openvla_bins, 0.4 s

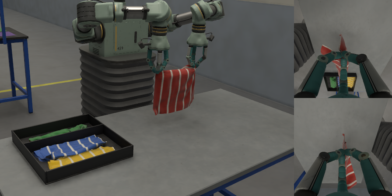R 43 -116 1447, -5 94 34, -11 -34 93, 0, tips 0 -4 146, 6 9 146, -8 1 140. L 220 -152 1572, -4 93 35, 92 17 -35, 2, tips 0 4 146, 3 -9 146, -13 -5 144. Base. Camera 655, 4 -94 -34

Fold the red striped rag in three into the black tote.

147 135 104 128 128 128 41 128 128 128 128 128 128 128 128 128 147 135 104 128 128 128 43 128 128 128 128 128 128 128 128 128 128 128 128
